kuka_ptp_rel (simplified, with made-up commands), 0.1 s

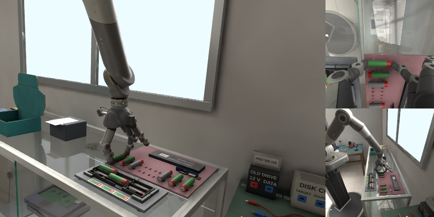R joints -17 42 18 107 -33 36 10, 521 284 26, 5 3 -100, 85 52 6, 63, tips 0 -44 176, 30 121 161, 0 42 178, -30 121 161. Torso joints 898. Base. Camera 315 -473 352, 43 88 -19, 90 -42 8

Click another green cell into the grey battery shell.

PTP_REL {A1 -0.04, A2 -0.04, A3 -0.04, A4 0.00, A5 0.07, A6 0.04, A7 0.18}
GRIP(47.0)
SET_index({index_x 0.0, index_y -0.7, index_z 1.0})
SET_ring({ring_x 0.0, ring_y -0.7, ring_z 1.0})
